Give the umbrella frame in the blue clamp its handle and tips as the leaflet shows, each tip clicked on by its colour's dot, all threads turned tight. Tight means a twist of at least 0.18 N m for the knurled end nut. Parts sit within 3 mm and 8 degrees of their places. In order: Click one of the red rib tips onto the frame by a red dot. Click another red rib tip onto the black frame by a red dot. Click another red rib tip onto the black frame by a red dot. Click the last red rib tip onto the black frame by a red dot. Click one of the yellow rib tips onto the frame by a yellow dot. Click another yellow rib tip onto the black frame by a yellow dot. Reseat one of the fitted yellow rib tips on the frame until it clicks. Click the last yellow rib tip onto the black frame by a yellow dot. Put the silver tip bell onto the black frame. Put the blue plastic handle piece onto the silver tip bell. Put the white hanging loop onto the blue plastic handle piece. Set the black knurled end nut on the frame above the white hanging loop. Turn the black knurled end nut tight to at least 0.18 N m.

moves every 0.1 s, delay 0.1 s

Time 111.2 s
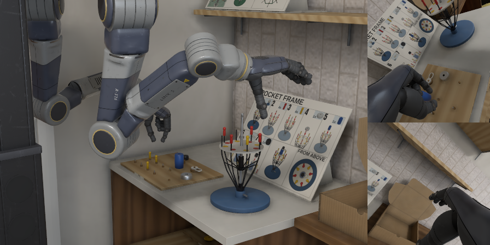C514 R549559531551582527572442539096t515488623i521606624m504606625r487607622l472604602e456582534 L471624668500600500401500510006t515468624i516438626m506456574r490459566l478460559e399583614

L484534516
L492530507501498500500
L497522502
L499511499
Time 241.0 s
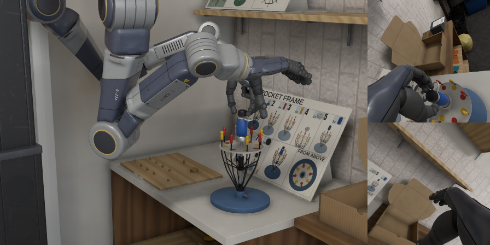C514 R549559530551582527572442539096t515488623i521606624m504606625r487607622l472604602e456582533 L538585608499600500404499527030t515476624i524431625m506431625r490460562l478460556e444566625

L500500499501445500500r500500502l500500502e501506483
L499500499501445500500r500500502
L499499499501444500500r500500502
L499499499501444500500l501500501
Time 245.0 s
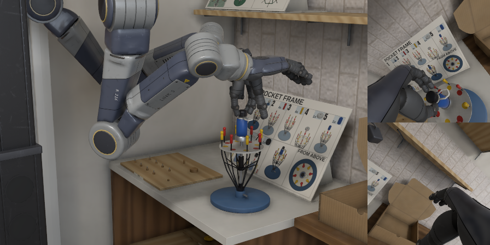C514 R550559530551582527572442539096t515488623i521606624m504606625r487607622l472604602e456582533 L538585608500600500440500420028t515475624i524432625m507432626r490460566l479461559e453564612

L499499499501448501500t500496500i500504500m500506500
L498499499501467501500t500496499m500501499
Lt501487496i499506498m500505498r500500498l500500498
Lt502478492i498510497m499510495r500500497
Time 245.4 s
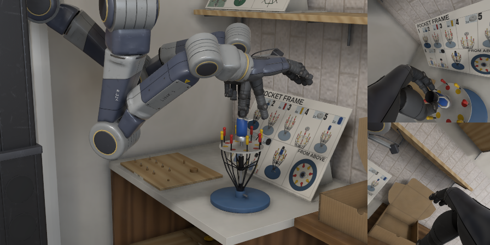C514 R550560530551582527572443539096t515488623i521606624m504606625r487607622l472604602e456582533 L538585608500600500486500401018t515470624i524437625m506436625r490460565l479461559e462556604

L498498500500500500500t504470488i498514495m499515493l501500497
L498498500t503470487i498513495m499516492r500500497l501499497
L498498500500504500500t503469487i498514495m500517493r500500497
L498498501500523500500t502473489i498512496m500515494r500500497l500500498e487512517
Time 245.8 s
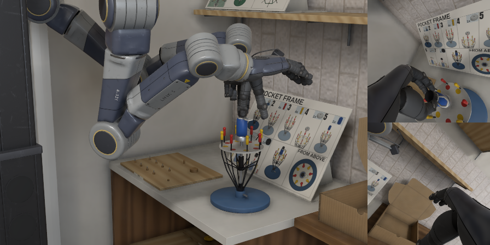C514 R550560530551582527572443539096t515488623i521606624m504606625r487607622l472604602e456582533 L538585608499600501484501401016t516469623i524439624m506437624r490460562l479460556e462556604

L499498501499544500500t501479493i499509498m500512496r500500497l500500498
L498498501499554500500t500481494i499507498m499510496l500500498
L498498501499556499500r500499497l500499498
L499499500500556499500t499482494i498507498m499508497l500499498
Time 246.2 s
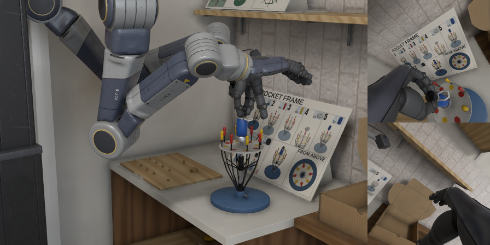C514 R550559530551582527572442539096t515488623i521606624m504606625r487607622l472604602e456581534 L538585608499600500422499437016t517470624i524439625m506437625r490460559l479460553e450566615

L499499500500556499500t498484495i499506498l500499498
L499498501499556500500t498485495i499505498r499499498e487499525
L499498501499556500500t498486496m500507497l500499499
L499499501499556499500m500508497r499499499
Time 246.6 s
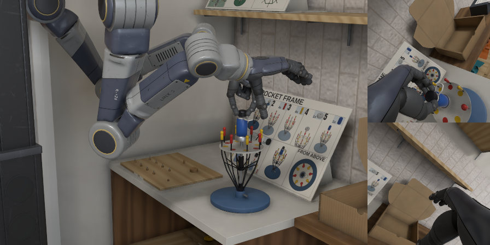C514 R550559530551582527572442539096t515488623i521606624m504606625r487607622l472604602e456581534 L538585608499600501401498515017t517470624i523438625m506437625r490459556l478458551e444566625

L500498501499555499500t498484495i499507498r500498499
L500498501499555500500t498482494m500509496
L500498501499555500500t498487496i499505498m500507497r500499500
L500498501499551499500t499496499i500502499m500502499r500501500
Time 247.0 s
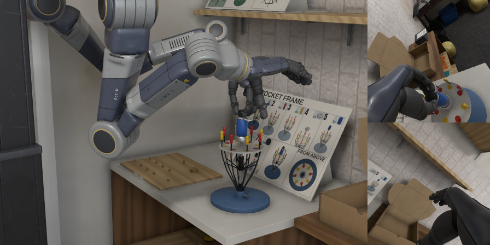C514 R549559530551582527572442539096t515488623i521606624m504606625r487607622l472604602e456581534 L538585608499600501443498582017t517470624i524438625m506437625r490457556l478458551e453555631

L500498500499546499500t500501500i500499500m500499500
L500498500499528500500t500502500i500498500m500498500
L500498500499494500500t499503500i500497500m500497500
L499498500500467500500t499504500i500497500m500496500
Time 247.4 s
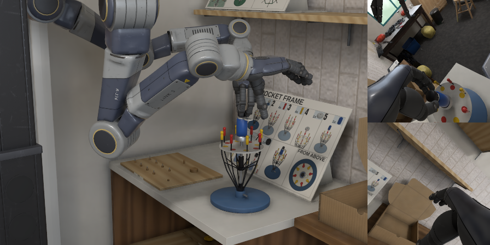C514 R550560530551582527572443539096t515488623i521606624m504606625r487607622l472604602e456581534 L538585608500600501474499597022t518473624i524435625m506435625r490458556l478458551e460546630

L497499500500454500500i500497500
L497499499500448500500m500498500r500500501
L498499499500445500500t499501500m500498500r500501502l501502503
L500499498500445499500i500499500r500501506l500501503
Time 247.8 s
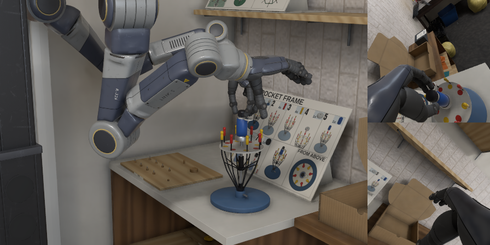C514 R549559531551582527572442539096t515488623i521606624m504606625r487607622l472604602e456581534 L538585608499600501415499553028t517475624i524432625m506432625r490458557l478458552e447562629

L500499498500445499500t498500500i500499501r500501505l501502505
L499499498500445500500i500499501l500501503
L499499499500444500500r500500502e509502482
L499500499501444500500r500500502l500500502
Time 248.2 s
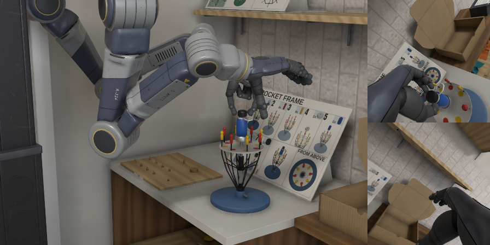C514 R550559530551582527572442539096t515488623i521606624m504606625r487607622l472604602e456581534 L538585608500600500403500474029t515476624i524431626m506431625r490459562l478460556e444568621

L500499500501444501500r500500502
L500499499500444501500t500497500i500504500m500502500r500500503l501501503
L499499499501444501500t500495500i500506500m500504500
L499499499501446501500t500495500i500506500m500504500
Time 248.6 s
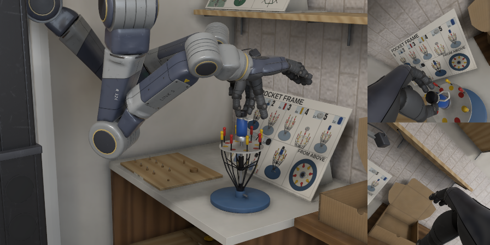C514 R550559530551582527572442539096t515488623i521606624m504606625r487607622l472604602e456581534 L538585608500600500454500411025t515474624i524434626m506432625r490460565l479461559e456561610

L498499499501463500500t500501500m500504500r500500501
L498499499501485500500t500498499m501500500
Lt501488497i499506498m500504498r500500499l500499499
Lt502477493i498511496m500509496r500500497l500500497
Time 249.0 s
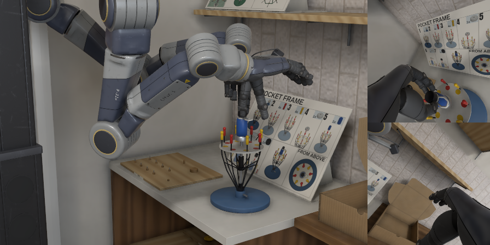C514 R550560530551582527572443539096t515488623i521606624m504606625r487607622l472604602e456581534 L538585608500600501486501401020t515471624i524438626m506435625r490460566l479461559e462556604

Lt503474491i498513495m499511495l501500497
Lt503473490i498514495m499511496r500500497l501500497
L498498501500508500500t503473489m499512495r500500497l501499497
L498498501499530500500t502479492i497511496m500509496e483516521
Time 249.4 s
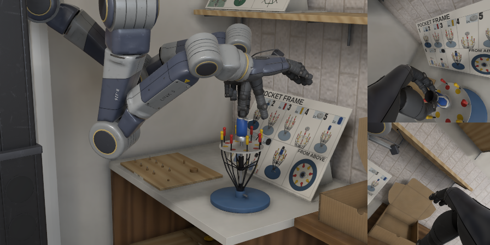C514 R550560530551582527572442539096t515488623i521606624m504606625r487607622l472604602e456581534 L538585608500600501481501402015t515469624i525440625m505436624r490460562l479461556e461557605

L498498501499548500500t501484494i498508497m501507497r500500497l500500498
L498498501500555500500t501483494i498508497l500500498
L498498501500556500500t501481494i498509497r500499497l500500498
L499498501500556499500t500480493l500499498
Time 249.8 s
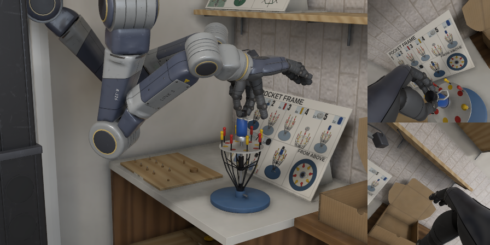C514 R550559531551582527572442539096t515488623i521606624m504606625r487607622l472604602e456581534 L538585608499600500413499450016t516469624i524439625m506437624r490459558l479460553e449566617

L499498501499556499500
L499498501499556499500r499499498l500499499
L499498501499556499500l500499499
L500498501500556499500
